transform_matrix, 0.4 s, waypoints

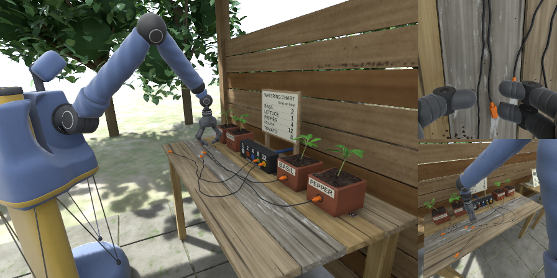R 552 -690 87, 0 -1 -100, -68 73 -1, 26, tips 0 -25 159, 15 23 160, -15 23 160. Base. Camera -627 -1304 524, 85 44 -29, 44 -89 -7
matrix: -0.732 -0.681 0.001 0.552 -0.681 0.732 -0.010 -0.690 0.006 -0.008 -1.000 0.087; gripper: 0.026; thumb: 0.000 -0.025 0.159; index: 0.015 0.023 0.160; middle: -0.015 0.023 0.160
base: 0.000 0.000 0.000

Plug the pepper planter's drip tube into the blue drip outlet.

matrix: -0.497 -0.868 0.000 0.585 -0.868 0.497 0.009 -0.633 -0.008 0.005 -1.000 0.063; index: 0.015 0.022 0.161; middle: -0.015 0.024 0.160
